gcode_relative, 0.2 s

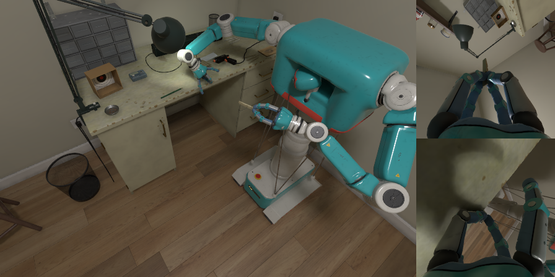R 256 -506 761, -54 31 -79, -3 92 38, 0, tips 0 -6 120, 79 0 120, 0 4 122, -80 0 120. L 401 -14 994, 48 -87 7, -4 -10 -99, 3, tips 0 8 123, 5 0 122, 0 -9 123, -5 0 123. Camera 881 372 1540, -37 -52 -77, -82 57 1

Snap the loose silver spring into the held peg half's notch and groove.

T1 G91 G1 X0.4 Y-1.9 Z0.8 A0.5 B0.1 C0.8 S0.0
T1 M100 (index) 5.5 0.0 -2.7
T1 M100 (middle) 0.0 -1.1 -1.2
T1 M100 (ring) -4.7 0.0 -2.4
T2 G91 G1 X0.0 Y0.0 Z0.0 A0.0 B0.0 C0.0 S0.0
